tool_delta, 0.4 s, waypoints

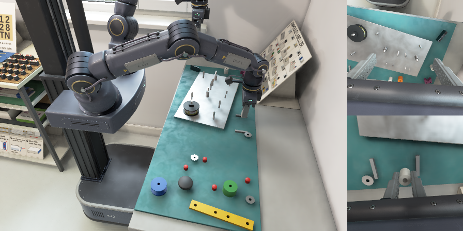R 296 655 773, 0 100 0, 20 0 98, 21. L 102 432 1034, 0 100 0, 16 0 99, 110. Base. Camera 714, 0 66 75, 100 0 0

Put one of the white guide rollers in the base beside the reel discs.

R606479456500500500479 L500500500500500500500 B500500500
